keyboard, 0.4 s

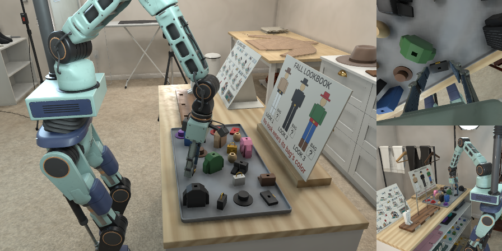R 1 554 803, -17 98 5, -26 0 -97, 66. Base. Camera 586, -1 45 89, 100 2 0

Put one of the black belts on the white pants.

> f1 x21
